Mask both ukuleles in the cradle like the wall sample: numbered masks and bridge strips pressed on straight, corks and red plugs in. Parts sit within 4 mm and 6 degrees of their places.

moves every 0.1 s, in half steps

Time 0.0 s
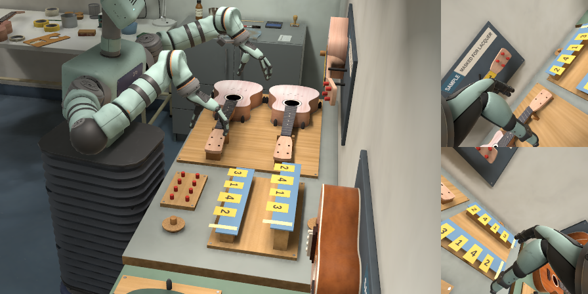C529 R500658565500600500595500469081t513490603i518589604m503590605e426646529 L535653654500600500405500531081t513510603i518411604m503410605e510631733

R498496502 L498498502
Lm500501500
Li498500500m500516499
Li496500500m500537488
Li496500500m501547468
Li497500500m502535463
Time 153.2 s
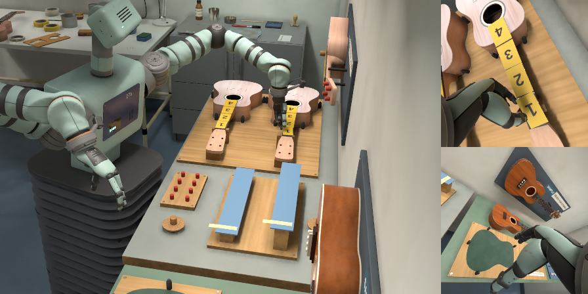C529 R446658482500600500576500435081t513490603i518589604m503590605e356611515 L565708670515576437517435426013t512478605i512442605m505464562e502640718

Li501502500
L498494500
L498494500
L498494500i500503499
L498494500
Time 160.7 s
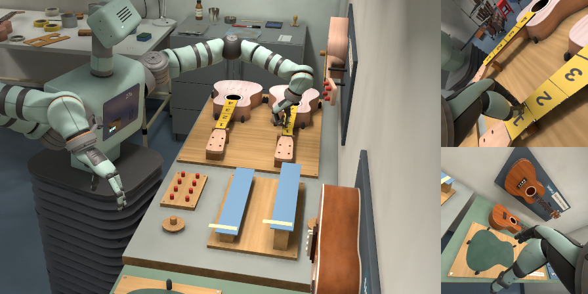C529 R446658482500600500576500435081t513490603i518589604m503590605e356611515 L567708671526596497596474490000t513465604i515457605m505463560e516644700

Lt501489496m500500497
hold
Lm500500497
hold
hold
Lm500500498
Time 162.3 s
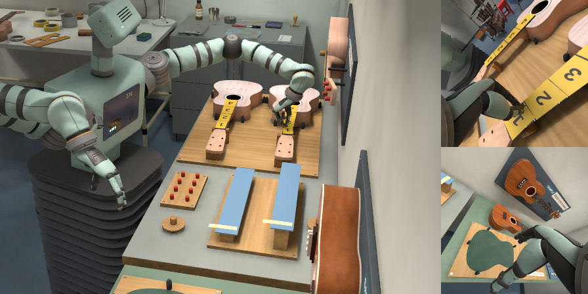C529 R446658482500600500576500435081t513490603i518589604m503590605e356611515 L567707671526597497596474490000t513465604i515456605m505462553e516644700

hold
Rt504502501i500502499
Rt528520501i501511495m500507499
Rt548546491i502519490m500518495
Rt545568474i504528480m500527490
Rt514575461m500526487
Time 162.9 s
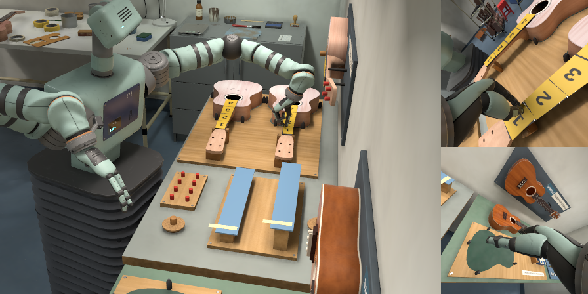C529 R446658482500600500576500435057t566542589i520611592m503612599e356611515 L567707671526597497596474490000t513465604i515456605m505462553e516644700

Rt490556468m500520486
hold
Rt490509496i500499500m500504496
Rt495497504i495482514m500486510 Lt501490496
Rt493484510i492455522m500441515 Lt501491496i501509496
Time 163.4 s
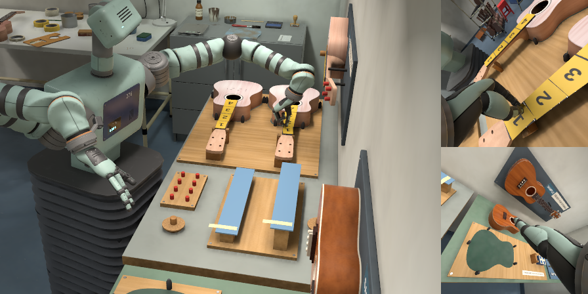C529 R446658482500600500576500435018t550581568i519606595m503617595e356611515 L567707671526597497596474490000t513465604i515456605m505462553e516644700

Rt484472509i494436516m501416488
Rt475464501i498443505m502431464 Lt501492496i501508497
Rt475469493m502468464
Rt484479494i501487497m501493483
Rt491490496i500495498m500498494
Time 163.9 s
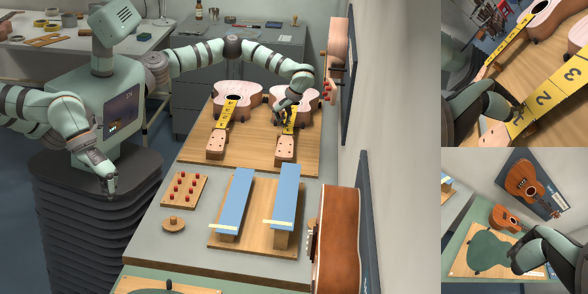C529 R446658482500600500576500435000t521540570i515542605m505537567e356611515 L567707671526597497596474490000t513465603i514456605m505462553e516644700

Rt496496498i500499500m500500495 Lt501492497
R500498506500498500500t497498498i500497499m500500496 Li502509496
R507500515500496498500
R521504534500492496500i500499500
R537508557498486494500 L498496500t500491497
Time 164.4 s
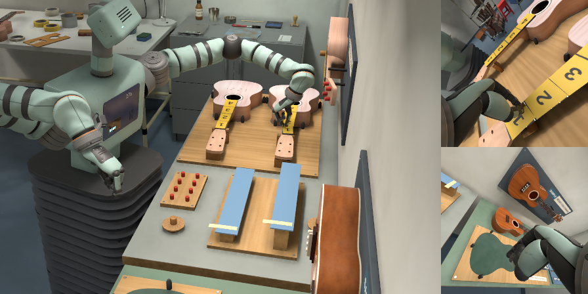C529 R450659487502600499579498439000t517537567i514540605m505537562e357611514 L567707670526597497596474490000t514465604i516457605m505462553e516644700

R550510574497482492500 Li500509496
R557510584499480490500
R555510580499480490500
R548510570499482492500e551556432
R539510559500484494500e565604408
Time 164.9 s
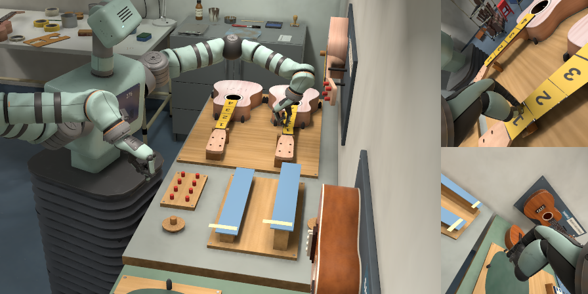C529 R464662506508600498587492452000t517537567i514541605m505537562e366618502 L567707671526597497596474490000t513465604i514456605m505462553e516644699

R541510561499484492500e598648398
R552510574499482490500e628636419
R561510587497478490500e641592454
R562512593497478490500e635562481
R560512591497478490500e628550498
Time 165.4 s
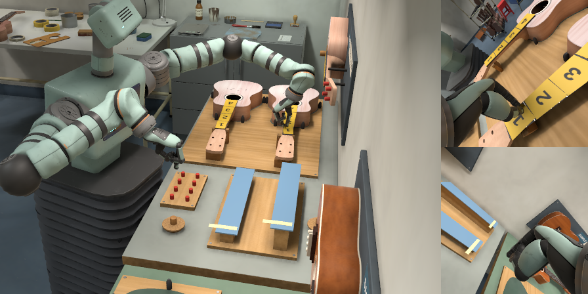C529 R479666526517599498593484468000t517537567i514541605m505537562e398647485 L568707670526597497596474490000t513465604i514456605m505462553e516644700

R559510589497476490500
R559512587497478490500
R559514587499478490500
R559514587499478490500
R559514585499478490500e592548545
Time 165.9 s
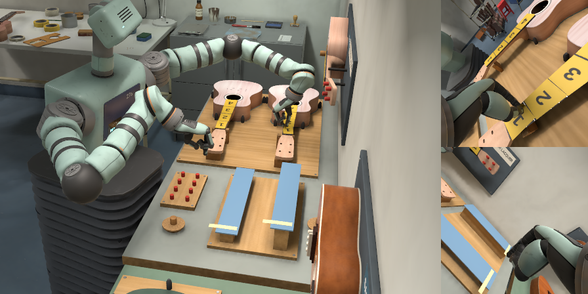C529 R499670553526597500596474491000t517537567i514541605m505537562e429656491 L567707670526597497596474490000t513465604i514456605m505462553e516644700

R559516583501480490500e584552551
R559518583503482492500e575550554
R559520581507482491500
R561522581509484491500
R561526579511486493500
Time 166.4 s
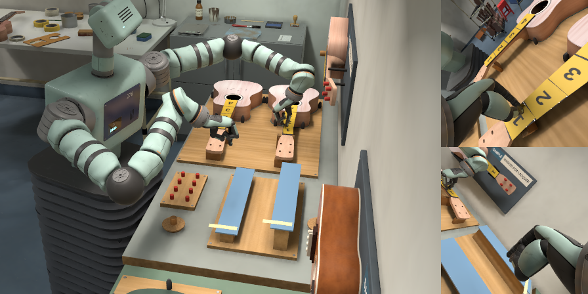C529 R517676577532594509594468505000t517537567i514540605m505537562e450668507 L567707671526597497596474490000t513465604i514456605m505462553e516644700

R563528577516488495500
R562530575520490494500
R562534573522492494500
R562536573522492496500
R564536571524492498500
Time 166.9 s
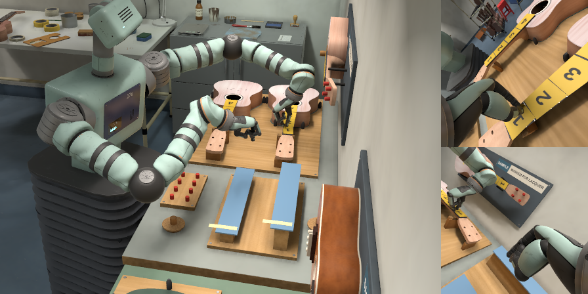C529 R534685600533590528593464508000t517537567i514540605m505537562e460679524 L567707671526597497596474490000t513465604i514456605m505462553e516644700

R564538569526494498500
R564538571526496498500
R564538571526496496500 Lt501490497i502510496
R564538569526494496500
R562540565524494498500
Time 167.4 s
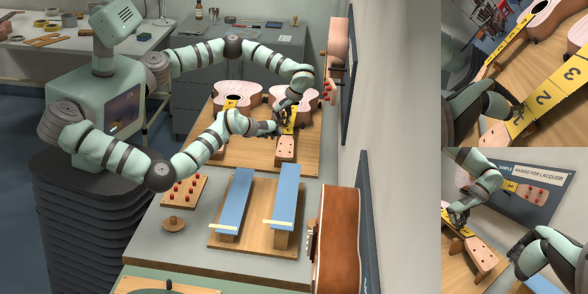C529 R550694619531582547592462505000t517537567i514540605m505537562e466684544 L567707671526597497596474490000t513464604i515456605m505462553e516644700

R557544562522496498500e518482575
R548550552518498497500e520468567
R537556535512500497500e515470561
R526552518508502499500e508478552
R514538505e505484538
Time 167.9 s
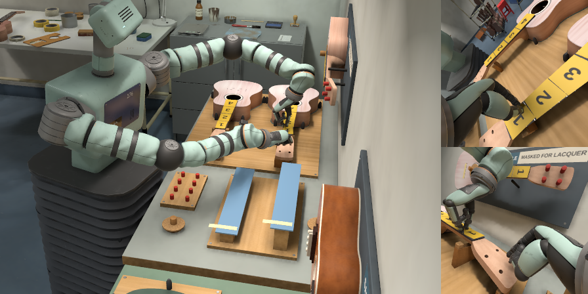C529 R563709634530575558592461503000t517537567i514540605m505537562e470678562 L568707671526597497596474490000t513464604i515456605m505462553e516643700

R506522498e502490524
hold
R496498496500500498500
hold
hold
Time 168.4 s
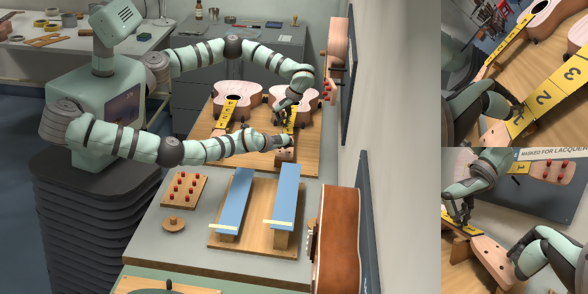C529 R564711634531575558592460502000t517537567i514540605m505537562e470677564 L567707671526597497596474490000t514464604i515456605m505462553e516643700

R496500496
R494506497
R494506498
R494506498e503490510
R494504498e503486508
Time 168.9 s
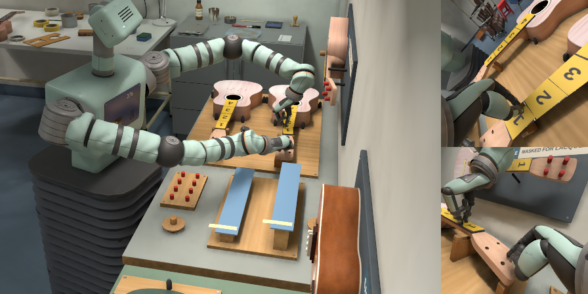C529 R564713634531575558592460502000t517537567i514540605m505537562e470677565 L568707671526597497596474490000t514464604i515456605m505462553e516643700

R494502498e502492506
R494502498
hold
R494500498
hold
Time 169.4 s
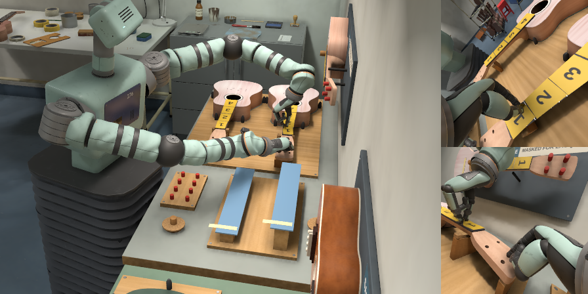C529 R564715634531575558592460502000t517537567i514540605m505537562e470677565 L568707671526597497596474490000t514464604i515456605m505462553e516644700

R494500498e503488508
R494500498
R494500497
hold
R494500498 Lt502492497i501512495
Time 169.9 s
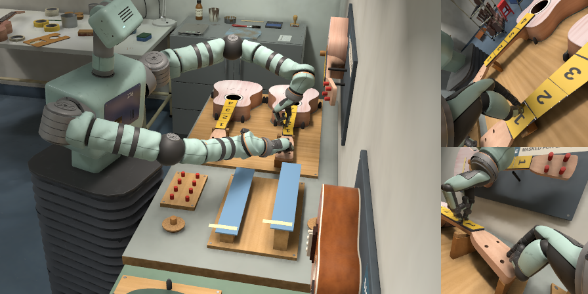C529 R564715634531575559592460502000t517537567i514540605m505537562e470676566 L568708671526597497596474490000t513464604i515456605m505462553e516644700

hold
hold
hold
R492502499
Ri500499500 L496492496500506500500
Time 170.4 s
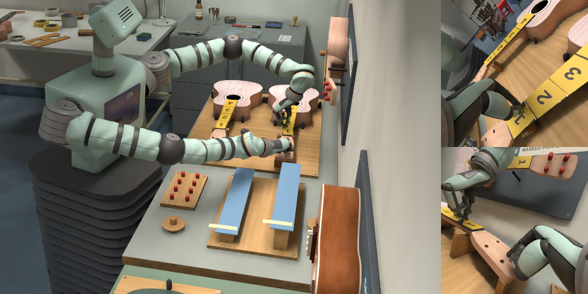C529 R564715634531575559591460502000t517537567i514541605m505537562e470676566 L567707670526597497596474489000t514465604i515456605m505462553e516644700

R494504498 L496492494500514500500
L495494492500522498500
L495494492500528496500
L495494492498526496500
Ri499501500 L496494494498520496500
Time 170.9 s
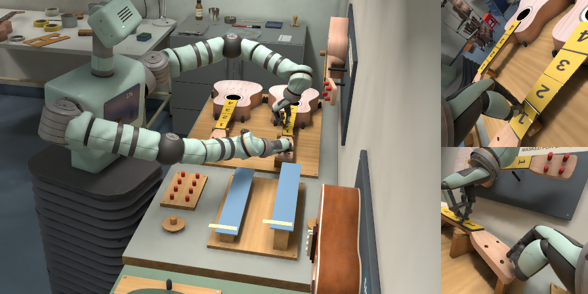C529 R564715634532575559591460502000t517537567i515539604m505537562e470676566 L567707669526596491591472470000t515465604i515456605m505462553e516643700

L496496496500510496500
L498496496500504498500
Ri499500500
Lt499490497i501511496
Ri500501500
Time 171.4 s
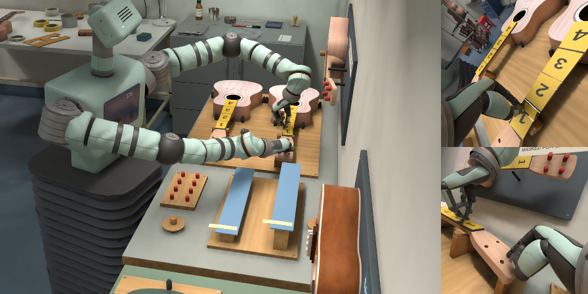C529 R564715634532575558591460502000t517537567i515540604m505537562e470676566 L567707669527596490590471467000t515465604i515457605m505462553e516642700

Ri499502500 L496496498498506498500t499492497i501509496
L496496498498514496500t499493497i501509496
L494498498497522492500i501508497
L494498498495530490500t499494498
L494498500495534492500
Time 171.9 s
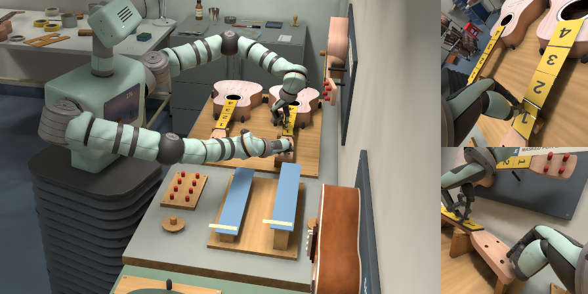C529 R564715634532575558591460502000t517537567i515539604m505537562e470676566 L566707669530594482580465452000t515465604i515456605m505462553e514641703

Ri499503501 L496498500498534496500i500508497
L496498498498534498500t498494498i500507497
L498498498498536498500
Ri499502500 L498498500498536498500
L498498500498536498500m500500501
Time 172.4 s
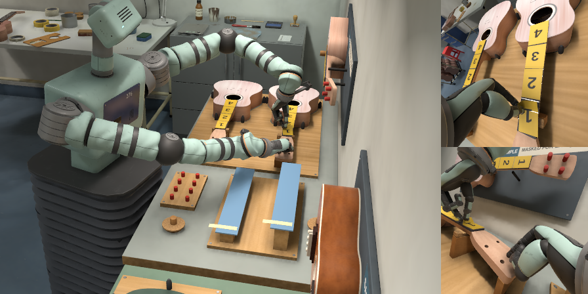C529 R564715634532575558591460502000t517537567i514540605m505537562e470676566 L566707669525593472562462431000t515465605i514456605m505462553e512640706

Ri499503500 L498498500500536500500
R494502502 L498498500502536500500
L500498500502534500500
Ri499504501 L500498500504534502500
L500498500504536502500
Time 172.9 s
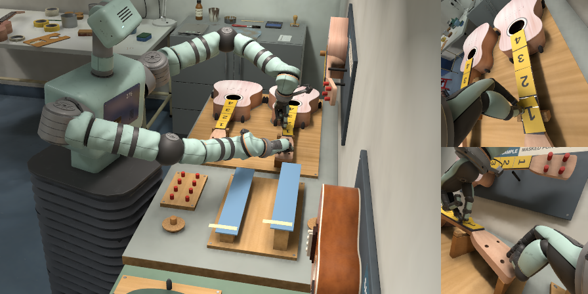C529 R564715634532575558591460502000t517537567i514540604m505537562e470676566 L566708669513593467533464413000t515465605i514456605m505462554e511639706

L500498500502536502500
Ri499504501 L500498500502534500500t497495498
L500498500504534500500
Ri499504501 L502498500504536500500
Ri499505501 L502498502502534500500
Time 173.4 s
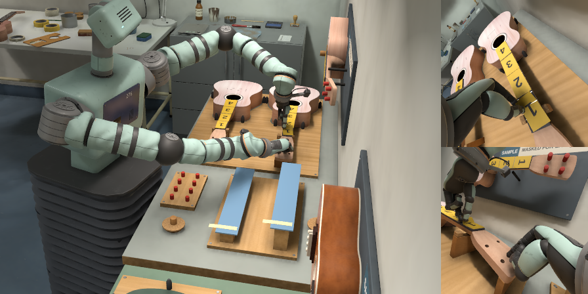C529 R564715634532575558591460502000t517537567i514540605m505537562e470676566 L566708669503594467506467406000t516465604i514455605m505462554e511638707

L502498502502526500500
Ri499505501 L502498502502518500500
L502498502500510500500
Ri499505501
Ri499506501
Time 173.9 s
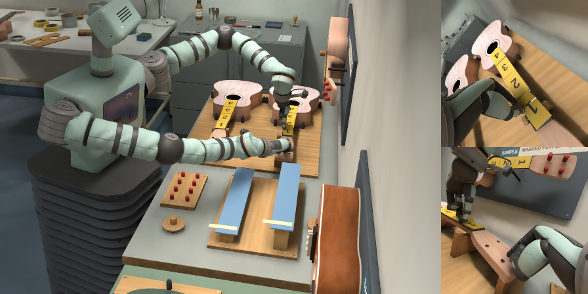C529 R564715634532575558591460502000t517537567i514541605m505537562e470676566 L566708670498594467492467406000t516466605i514455605m505462554e510638708

hold
Lt500502500i501500500
Lt501503500i501500500
Ri499507501 Lt502503500i500501500
Lt501504501i500501500
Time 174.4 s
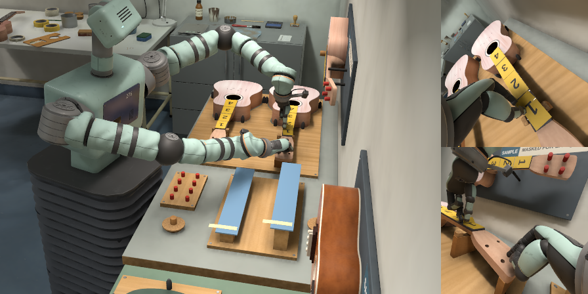C529 R564715634532575558591460502000t517537567i514541605m505537562e470676566 L566708670498594467492467406000t517468605i514455606m505462554e510638708

Lt500505501
Lt500506501
Lt500506501
Ri498507501 Lt500505501
Lt499504500
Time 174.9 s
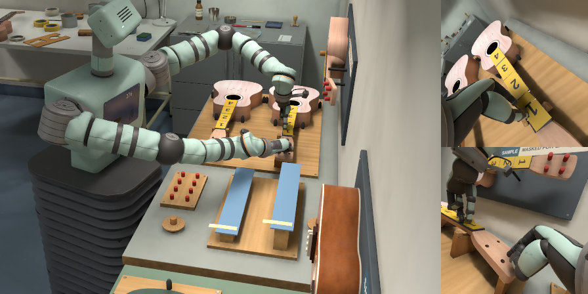C529 R564715634532575558591460502000t517537567i514542605m505537562e470676566 L566708670498594467492467406004t518476606i514456606m505462554e510638708

hold
Lt499502500
Lt499503500
Lt499503500
Lt499503500
Lt499503500
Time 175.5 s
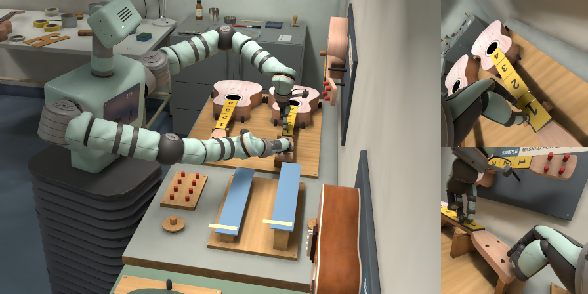C529 R564715634532575558591460502000t517537567i514543605m505537562e470676566 L566708670498594467492467406009t516481606i514456606m505462554e510638708

L500498498t499503500
Lt499503500
Ri499506501 L498498498t500503500
Ri499506501 L498498498t500503500
Ri499506501 Lt500503499
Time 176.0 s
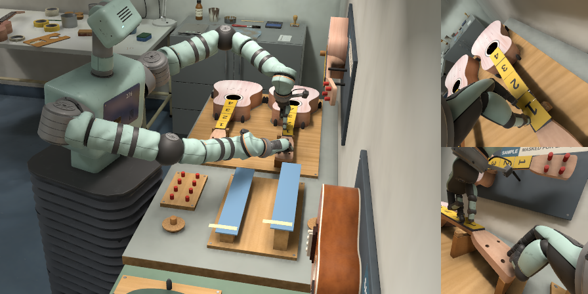C529 R564715634532575558591460502000t517537567i514543605m505537562e470676566 L566708670498594467492467406013t515485606i514456606m505462554e510638708

hold
Ri499505501
L500498502
L502498504t500499500
L504498506t500499500
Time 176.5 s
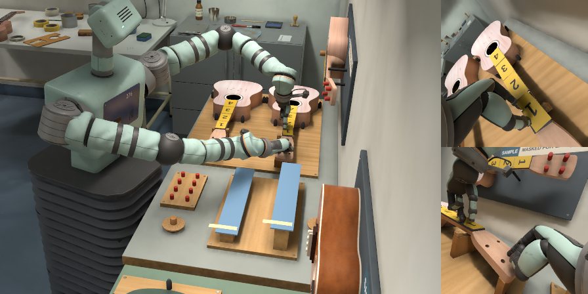C529 R564715634532575558591460502000t517537567i514543605m505537562e470676566 L566708670498594467492467406015t515487605i514456606m505462554e510638708

L506498505
L508498503
L510496501
Ri499504500 L512496499
L514496497
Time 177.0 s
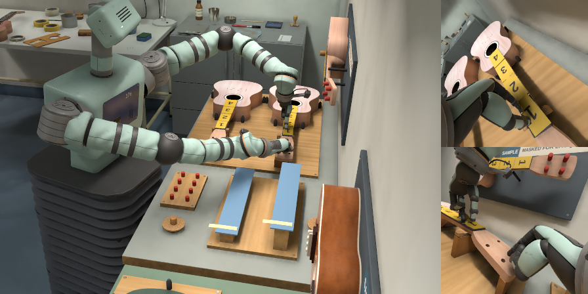C529 R563715634532575558591460502000t517537567i514544606m505537562e470676566 L568708671497594467492467406014t515486605i514456606m505462554e511638707

Ri499503500 L514498495
L506498496
hold
L496496498
hold
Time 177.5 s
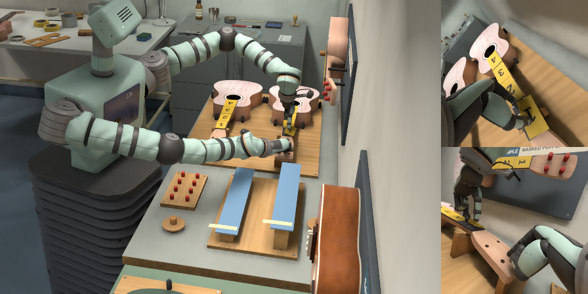C529 R564715634532575558591460502000t517537567i514542605m505537562e470676566 L570708670498594467492467406014t515486605i514456605m505462554e512638706

hold
hold
hold
hold
L500494498
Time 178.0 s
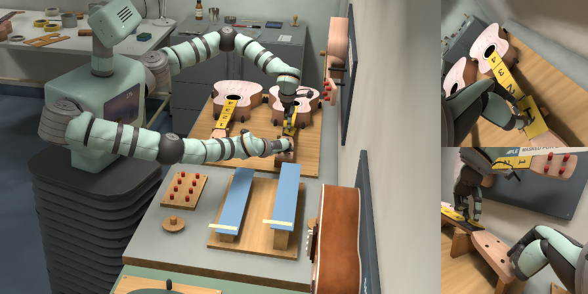C529 R564715634532575559591460502000t517537567i514543605m505537562e470676566 L570708670498594467492467406014t515486605i514456605m505462554e512638706

L500492498
L498490498
L498490498
L500488498
L500484496
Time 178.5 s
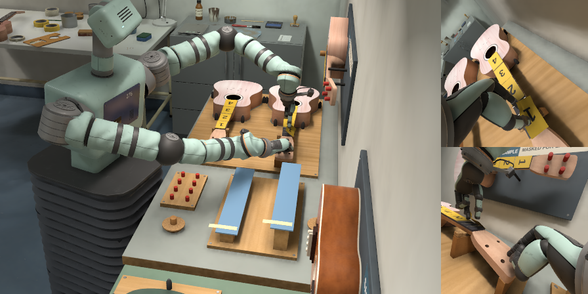C529 R564715634532575559591460502000t517537567i514543605m505537562e470676566 L570706670498594467492467406014t515486605i514456605m505462554e512638705

Ri499504500 L496476496
L494468498
L492464501
L492462501
L492466501
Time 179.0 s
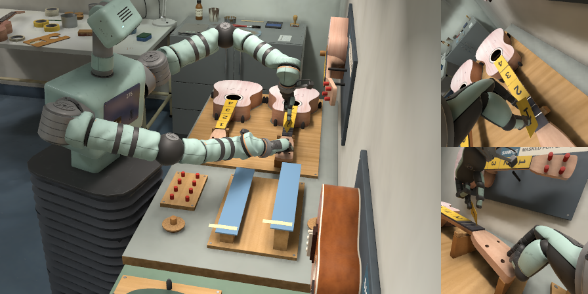C529 R564715634532575559591460502000t517537567i514543605m505537562e470676566 L569698670498594467492467406014t515486605i514456605m505462554e510635707

L492472499
L494484498
hold
hold
R494490498 L496488500
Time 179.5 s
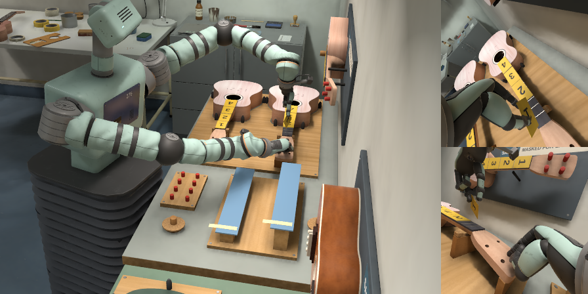C529 R564715634532575559591460502000t517537567i514543605m505537562e470676566 L568695670498594467492467406014t515486605i514456605m505462554e509633707

R492474495 L490476501
R485448491i500500499e509470463 L484464501
R479428484i500498499e510458449 L478454502
R467422471496500500500e507458433 L476450502
R458428455490502501500i500501501e502458422 L478452502
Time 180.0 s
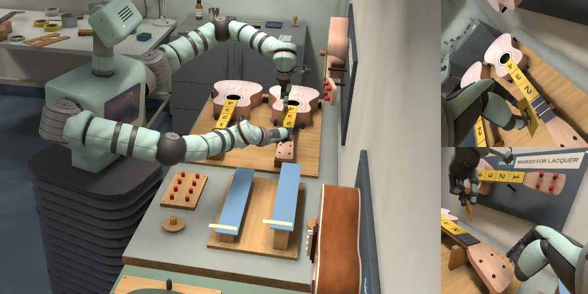C529 R560702630532576557592460502000t517537567i515539604m505537562e472669553 L565686670498594467492467406014t515486605i514456605m505462554e506629710

R447440440484504501500i500501501 L480452502
R438454431480504502500 L482454501
R434460425478504502500 L484462501
R434462423476506502500e476446424 L486472501
R434462425476506502500e472440430 L490482501
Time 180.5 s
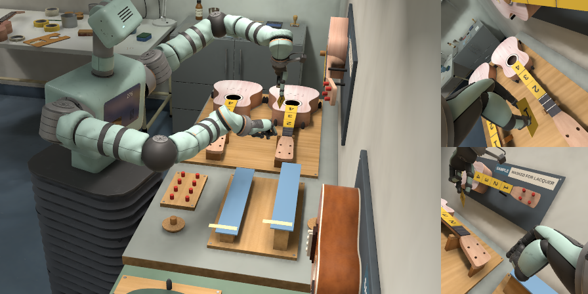C529 R545689611534585541592461505000t517537567i515539604m505537562e467658529 L561676671498594467492467406014t515486605i514456605m505462554e503626712

R434462425476504502500e469442436
R434464425476504504500e463442439
R434464423476506504500e459442445
R434464423478508504500e454444448
R434466423480508504500e448446448
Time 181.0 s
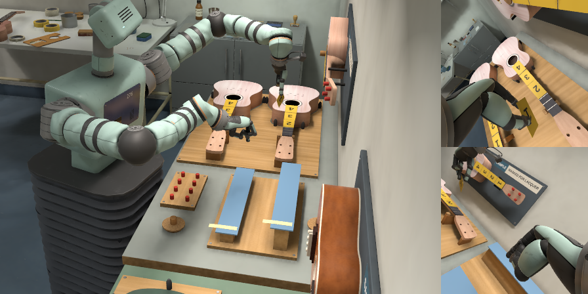C529 R529681592535591522593463507000t517537567i515539604m505537562e456642513 L561675671497594467492467406014t515486605i514456605m505462554e503626712

R433468421482510505500e442450449
R435472419487512507500e436454451
R437472419489512507500
R435474419491514507500
R435476417493516509500
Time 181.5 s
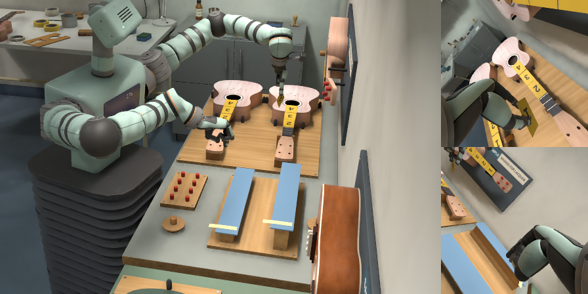C529 R510673568532595505595468501000t517537567i515539604m505537562e437631499 L561675671497594467492467406014t515486605i514456605m505462554e503626712

R437478417495518510500
R437480415499520510500
R437482415501520510500
R437482415501522510500
R437482413503522510500
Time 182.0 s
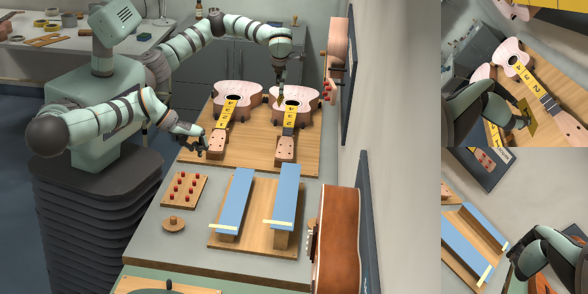C529 R492668545525597499596475484000t517537567i515539604m505537562e411626491 L561675671498594467492467406014t515486605i514456605m505462554e503626712

R439482413503522512500
R439484415503522512500
R439484415503522510500
R439482413503522510500
R437482413503522510500
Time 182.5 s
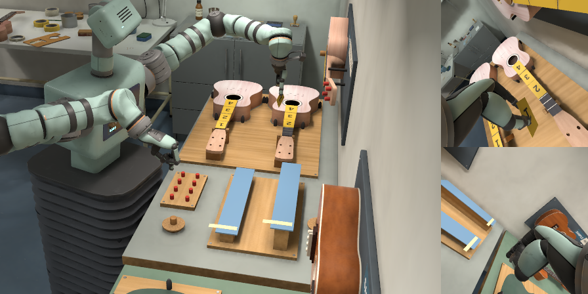C529 R475665521516599498592485464000t517537567i515539604m505537562e383627491 L561675671498594467492467406014t515486605i514456605m505462554e503626712

R437482415503522510500
R439482415503520510500
R439482413501520510500
R439482415501522510500
R439484417503522510500e457512520
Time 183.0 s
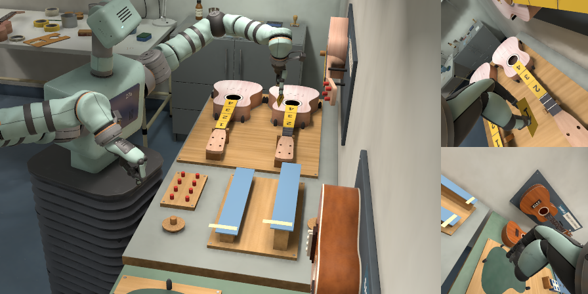C529 R460661500508600499585493449000t517537567i515539604m505537562e362629498 L561675671498594467492467406014t515486605i514456605m505462554e503626712

R443486422503520510500e467514515
R450486430501518508500e477510512
R464488449500514506500
R477492470500508504500
R489494489
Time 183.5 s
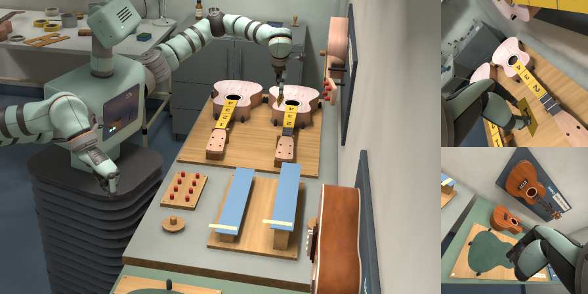C529 R447658482501600501576500435000t517537567i515539604m505537562e356632501 L561675671498594467492467406014t515486605i514456605m505462554e503626712

R496496498 L498498502
hold
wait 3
L498496502
hold
hold
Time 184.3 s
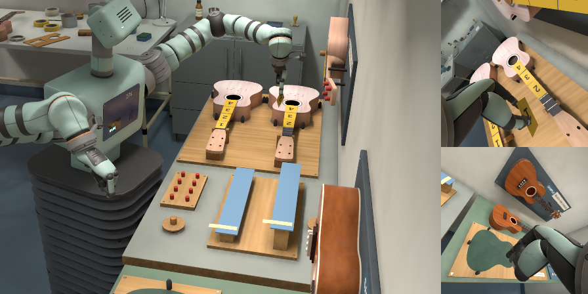C529 R446658482500600500576500435000t517537567i515539604m505537562e356632502 L561675671498594467492467406014t515486605i514456605m505462554e503626712

hold
hold
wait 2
L498502498498504500500
L497510492494512502500
L497516484490522503500
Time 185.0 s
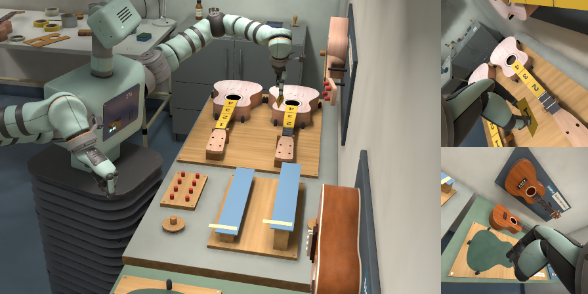C529 R446658482500600500576500435000t517537567i515539604m505537562e356632502 L560676670496594466490466407014t515486605i514456605m505462554e503627712

L494524474486530503500e500502502
L493530464482536503500
L488534457476542502500
L484538447468546501500
L481536435462550499500
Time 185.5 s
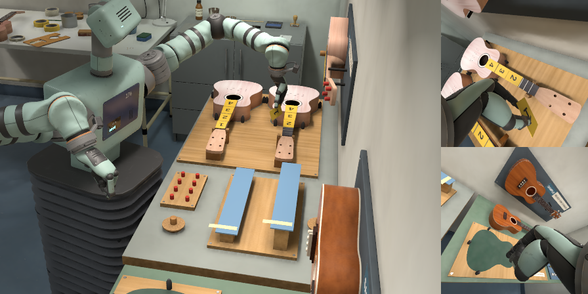C529 R446658482500600500576500435000t517537567i515539604m505537562e356631502 L558685659478586453459448425014t515486605i514456605m505462554e503629713

L476532426455550496500
L469526420449548492500
L467516416443544487500e491514515
L469504416436536483500e491516515
L473492420434526479500e489516517
